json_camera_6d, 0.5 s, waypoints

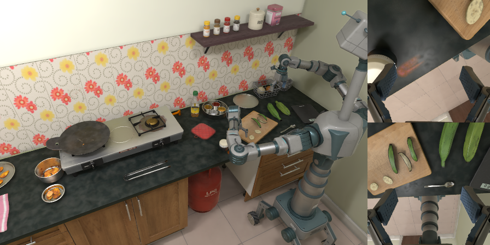R 651 -232 1862, 1 77 64, 91 -26 31, 96. L 354 95 1748, 23 75 62, 97 -10 -24, 96. Base. Camera 2121, 0 -77 -64
{"right": {"position": [0.651, -0.232, 1.862], "rotation": [-0.404, -0.581, 0.707, 0.915, -0.263, 0.307], "gripper": 0.096}, "left": {"position": [0.354, 0.095, 1.748], "rotation": [0.115, -0.657, 0.745, 0.965, -0.102, -0.240], "gripper": 0.096}, "base": [0.000, 0.000, 0.000]}

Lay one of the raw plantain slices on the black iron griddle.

{"right": {"position": [0.652, -0.232, 1.862], "rotation": [-0.404, -0.581, 0.707, 0.915, -0.261, 0.308], "gripper": 0.096}, "left": {"position": [0.458, 0.051, 1.807], "rotation": [0.639, -0.504, 0.581, 0.768, 0.382, -0.514], "gripper": 0.096}, "base": [0.000, 0.000, 0.000]}
